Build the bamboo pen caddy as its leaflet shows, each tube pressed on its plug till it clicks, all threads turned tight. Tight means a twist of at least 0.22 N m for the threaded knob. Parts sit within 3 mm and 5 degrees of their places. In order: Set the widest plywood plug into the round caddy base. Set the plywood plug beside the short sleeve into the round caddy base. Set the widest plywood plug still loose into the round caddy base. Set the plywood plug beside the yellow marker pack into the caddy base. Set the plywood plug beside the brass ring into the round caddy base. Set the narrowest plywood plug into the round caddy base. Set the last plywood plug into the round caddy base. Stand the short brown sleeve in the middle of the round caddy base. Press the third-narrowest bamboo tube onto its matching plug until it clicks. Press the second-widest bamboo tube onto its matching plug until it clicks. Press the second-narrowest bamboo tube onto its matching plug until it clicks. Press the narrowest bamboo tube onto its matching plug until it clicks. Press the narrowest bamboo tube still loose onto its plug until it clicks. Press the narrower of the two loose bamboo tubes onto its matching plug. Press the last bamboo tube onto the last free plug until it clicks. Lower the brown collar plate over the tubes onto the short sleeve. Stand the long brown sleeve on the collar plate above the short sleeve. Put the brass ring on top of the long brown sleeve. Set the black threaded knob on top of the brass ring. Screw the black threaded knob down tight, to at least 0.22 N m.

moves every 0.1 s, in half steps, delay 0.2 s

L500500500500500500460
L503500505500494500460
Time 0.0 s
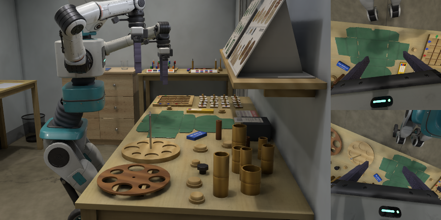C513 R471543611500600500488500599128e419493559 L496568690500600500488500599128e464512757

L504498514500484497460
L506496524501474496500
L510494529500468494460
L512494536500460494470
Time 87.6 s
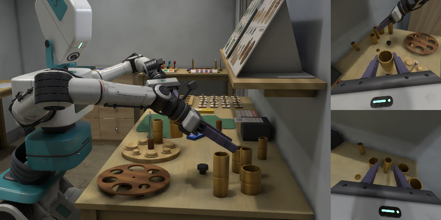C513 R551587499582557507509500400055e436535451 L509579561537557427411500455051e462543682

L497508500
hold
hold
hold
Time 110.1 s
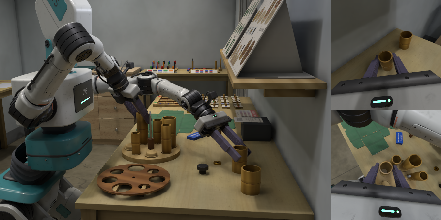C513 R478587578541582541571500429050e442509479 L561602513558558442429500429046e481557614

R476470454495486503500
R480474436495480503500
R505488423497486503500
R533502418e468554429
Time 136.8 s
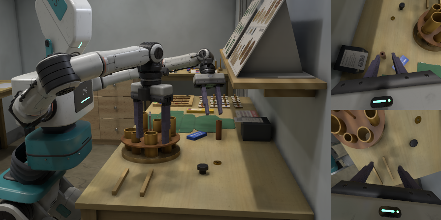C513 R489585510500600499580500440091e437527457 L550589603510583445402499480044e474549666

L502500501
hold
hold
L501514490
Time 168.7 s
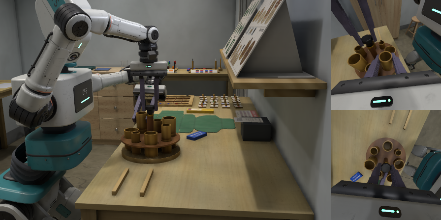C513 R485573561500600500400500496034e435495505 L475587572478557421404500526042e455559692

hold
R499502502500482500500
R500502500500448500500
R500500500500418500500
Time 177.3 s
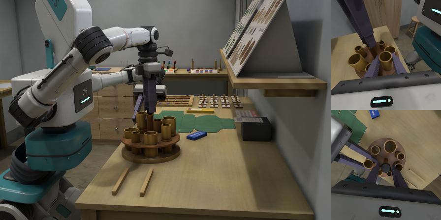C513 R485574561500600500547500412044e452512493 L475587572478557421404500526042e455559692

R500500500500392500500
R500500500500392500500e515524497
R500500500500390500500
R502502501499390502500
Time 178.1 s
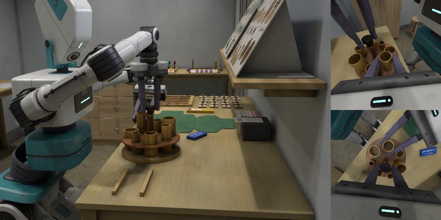C513 R485574561500600500582500557044e460525492 L475587572478557421404500526042e455559691

R500500500500390500500e500498500
R500500500500390500500e502500501
R500500500500390500500e499496502
R500500500500390500500
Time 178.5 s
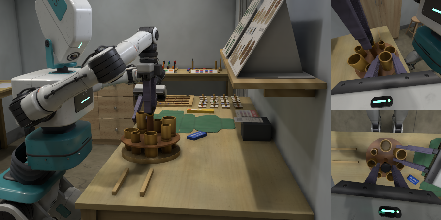C513 R485574561500600500513500599044e460525492 L475587572478557421404500526042e455558692

R500498500500398500500e507514504
R500500500500408500500
R500500500500434500500
R500502500500470500500
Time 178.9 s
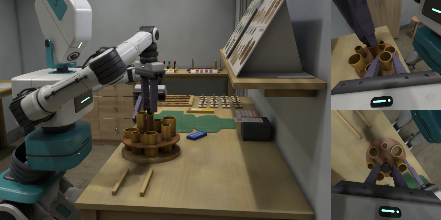C513 R485574561500600500437500578044e461526492 L475587572478557421404500526042e455559692

R500500500
hold
hold
R500500500498500499480
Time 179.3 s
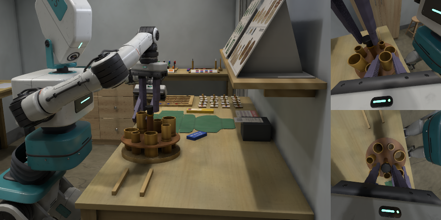C513 R485574561500600501417500555044e462528492 L475587572478557421404500526042e455559692

hold
hold
hold
hold
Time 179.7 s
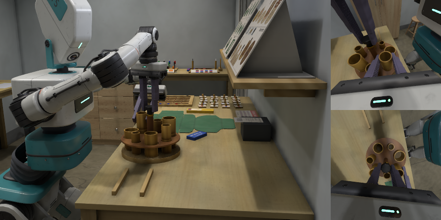C513 R485574561500600500416500555034e462528492 L475587572478557421404500526042e455559691

hold
R500500500500520500500
R500500500500552500500
R500500500500580500500e488478498
R500500500500598500500
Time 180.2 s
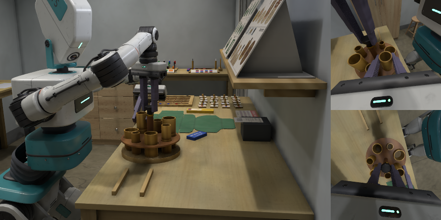C513 R485574561500600500424500564034e462528492 L475587572478557421404500526042e455559691

R500500500500608500500
R500500500500610500500e484474500
R501500498500610500500
R501500498500610500500
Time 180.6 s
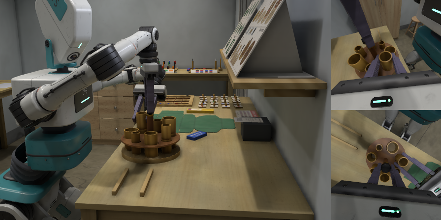C513 R485574561500600500489500599034e460523492 L475587572478557421404500526042e455559691

R501500498500608500500e482472500
R501500498500608500500
R501500498500610500500
R501500498500610500500e479470506
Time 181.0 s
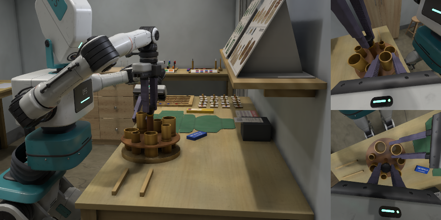C513 R485574561500600500566500575034e456517492 L475587572478557421404500526042e455559692

R501500498498610499500
R501500498498610499500
R501500498498610499500e474470512
R501500498498608499500
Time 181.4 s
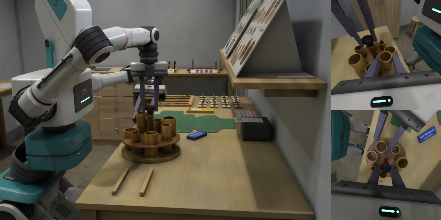C513 R485574561500600500600500501034e451511493 L475587572478557421404500526042e455558692

R501500498498608499500
R501500498500610500500e472468518
R501500498500610500500
R500500500497610500500
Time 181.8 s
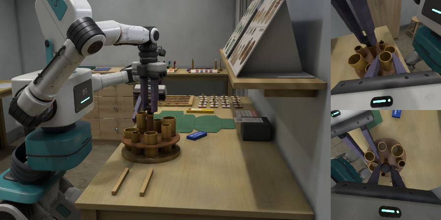C513 R485574561500600501568500427034e446505496 L475587572478557421404500526042e455559692

R500500500499608502500
R500500500500608500500
R500500500498610499500e476480522
R500500500498610499500e490490512
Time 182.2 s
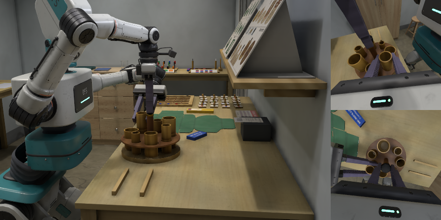C513 R485574561500600500491500400034e440499501 L475587572478557421404500526042e455559691

R500500500498608499500e499500502
R500500500500608500500e500500503
R500500500500604500500e498496506
R500500500499592502500e500500503
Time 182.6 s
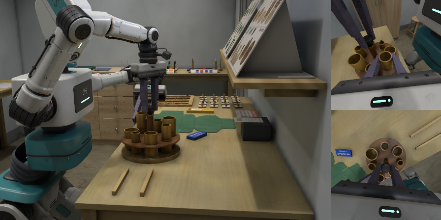C513 R485574561500600500420500439034e438497503 L475587572478557421404500526042e455559691

R500500500500566500510
R500500500500530500500
R500500500499508502500
hold
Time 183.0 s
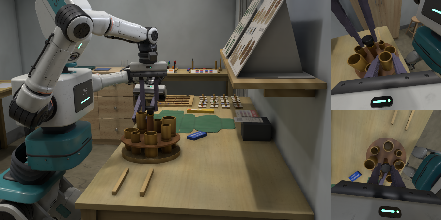C513 R485574561500600500400500494034e437496504 L475587572478557421404500526042e455559692

R500502500500480500500
R500500500500446500500
R501500498500418500500
R501500498500402500500
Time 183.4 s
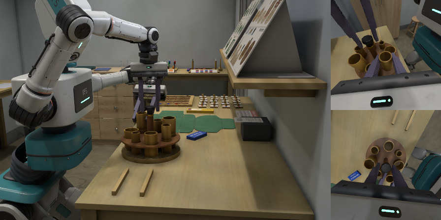C513 R485574561500600500401500484044e437496504 L475587572478557421404500526042e455559692

R498500499500394500500
R499500502500392500500
R500502500500390500500
R500502500500390500500
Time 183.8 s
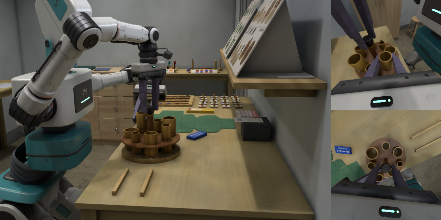C513 R485574560500600500440500420044e443502498 L475587572478557421404500526042e455559692

R500500500500392500500
R500500500500392500500e522526490
R500500500500390500500
R500500500500390500500
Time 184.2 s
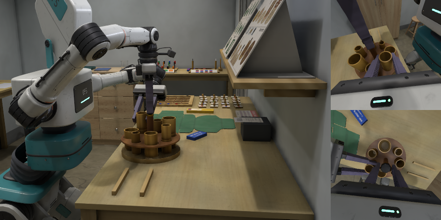C513 R485574561500600500519500402044e450509494 L475587572478557421404500526042e455559692

R500500500500392500500
R500500500500392500500e518524497
R500500500499390502500
R500500500499390502500
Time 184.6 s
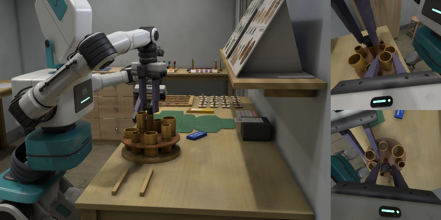C513 R485574561501600500585500448044e454515492 L475587572478557421404500526042e455559692

R502502501500390500500
R500500500500392500500e514522499
R500500500500392500500
R499500502500390500500e512520502
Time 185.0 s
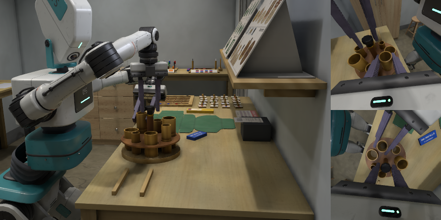C513 R485574561500600500596500529044e458521492 L475587572478557421404500526042e455558692

R500502500499390502500e502504501
R500500500499390502500
R500498500500390500500e500500500
R500500500500392500500e498498499
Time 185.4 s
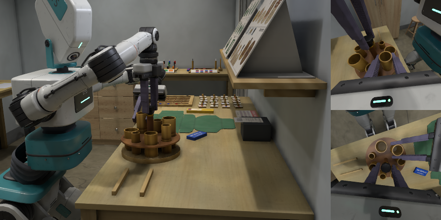C513 R485574560500600500543500590044e460525492 L475587572478557421404500526042e455558692

R500500500500392500500e496494499
R500502500500390500500e500500500
R500500500500396500500
R500500500500408500500
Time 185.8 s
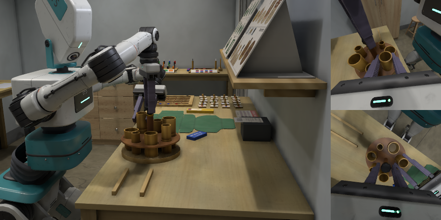C513 R485574561500600500462500592044e460525492 L475587572478557421404500526042e455559692

R500500500500434500500
R500500500500470500500
R500500500
hold
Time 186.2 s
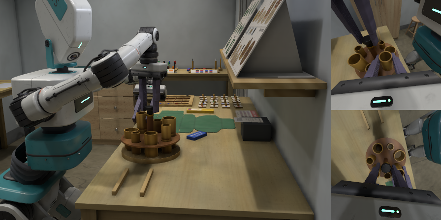C513 R485574561500600500417500555044e462528492 L475587572478557421404500526042e455558692

hold
R500500500500500500480
hold
hold
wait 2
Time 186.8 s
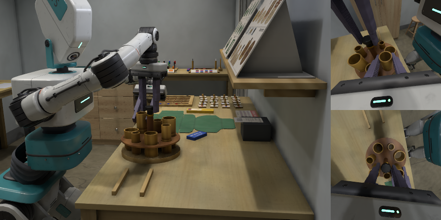C513 R485574561500600500416500555044e462528492 L475587572478557421404500526042e455558692

hold
R500500500500518500500
R500500500500552500500e492482501
R500500500500580500500
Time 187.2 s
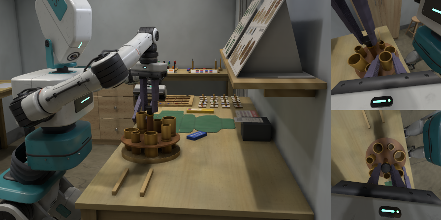C513 R485574561500600500417500556034e462528492 L475587572478557421404500526042e455558692

R500500500500596500500
R500500500500602500500
R500500500500606500500e483470501
R500500500500606500500
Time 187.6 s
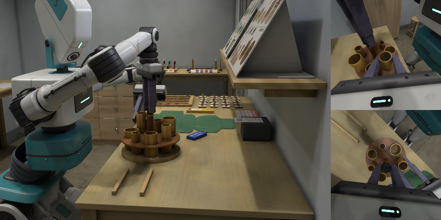C513 R485574561500600500466500594034e460525492 L475587572478557421404500526042e455559692

R501500498500606500500
R501500498500606500500
R501500498499608502500e482472506
R501500498500608500500
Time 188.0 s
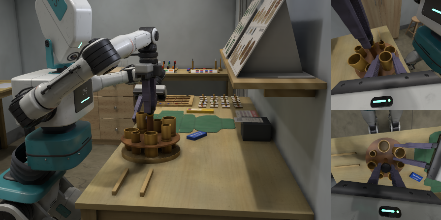C513 R485574561500600500544500590034e457519492 L475587572478557421404500526042e455559692

R501500498500606500500
R501500498499606502500e478470510
R501500498499606502500
R501500498500606500500
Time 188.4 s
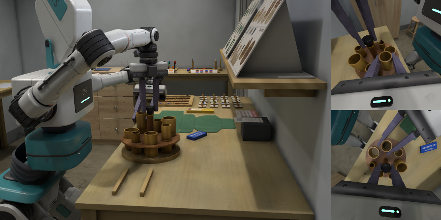C513 R485574561500600500596500529034e453513493 L475587572478557421404500526042e455559692

R501500498499608502500
R500500500499608502500e475468518
R500500500500606500500
R500500500500600500500
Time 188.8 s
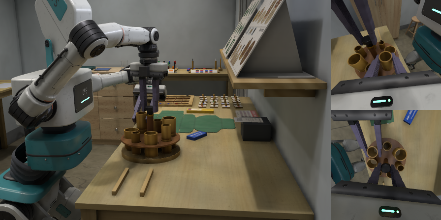C513 R485574561500600500587500450034e448507495 L475587572478557421404500526042e455559692

R500500500500590500500
R500500500500564500510e480482514
R500500500500528500500
R500500500500506500500
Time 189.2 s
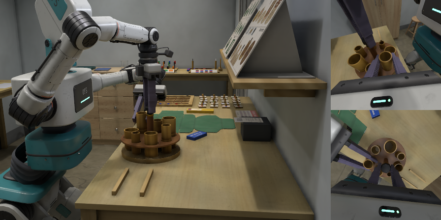C513 R485574561500600500533500405034e443501499 L475587572478557421404500526042e455558692

hold
hold
hold
R500500500500482500500
R500500500500448500500
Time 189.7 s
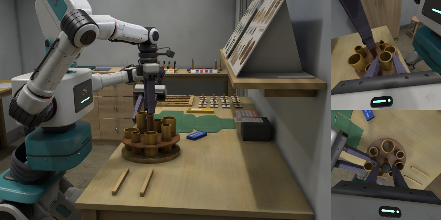C513 R485574561500600500526500403044e441500500 L475587572478557421404500526042e455559692

R501500498500420500500
R500500497500404500500e523524482
R500500500500402500500
R500500500500410500500
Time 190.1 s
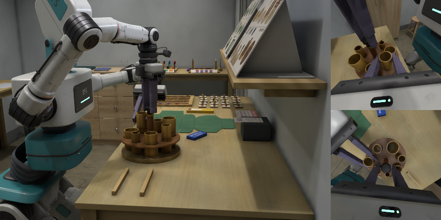C513 R485574561500600500558500419044e444503497 L475587572478557421404500526042e455558692

R500500500500436500500
R500500500500470500500
hold
hold
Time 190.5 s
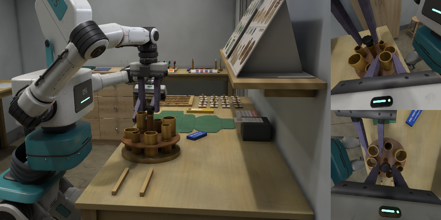C513 R485574561500600500595500470044e449508494 L475587572478557421404500526042e455558692

R500500500500502500480
hold
hold
hold
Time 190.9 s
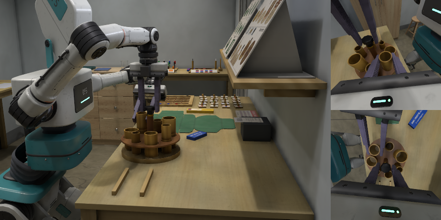C513 R485574560500600500596500473044e449508494 L475587572478557421404500526042e455558692

R500500500500504500500
R500500500500524500500
R500500500500548500500e487484510
R500500500500558500500
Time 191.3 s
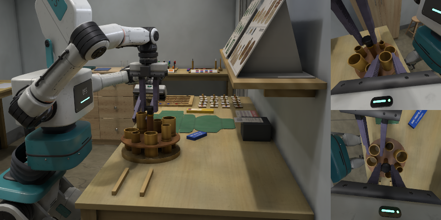C513 R485574561500600500596500471034e449508494 L475587572478557421404500526042e455558692

R500500500500558500500
R500500500500558500500
R500500500500560500500e484482513
R500500500500560500500
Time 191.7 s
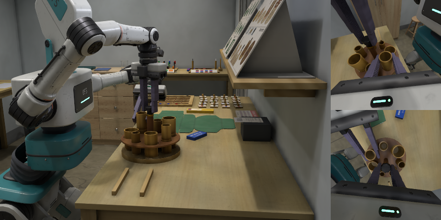C513 R485574561500600500577500436034e446505496 L475587572478557421404500526042e455559692

R500500500500558500500
R500500500500558500500
R501500498500558500500
R501500498500560500500e483482517
